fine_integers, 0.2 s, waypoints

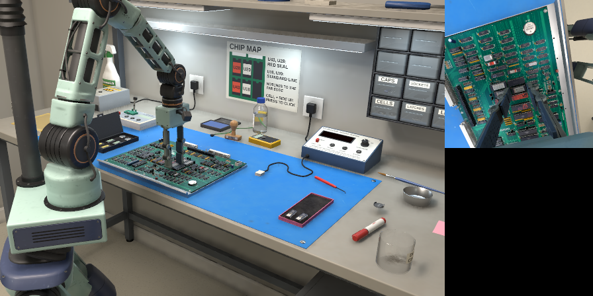R 335 261 41, 1 1 -100, -80 -59 -1, 41. Base. Camera 84 -1146 617, 26 90 -35, 96 -28 1
33469,26065,4085,-27967,14107,-61,4112,0,0,0

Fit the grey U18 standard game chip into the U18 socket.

33470,26065,4685,-27956,14108,-81,4118,-19,5,0
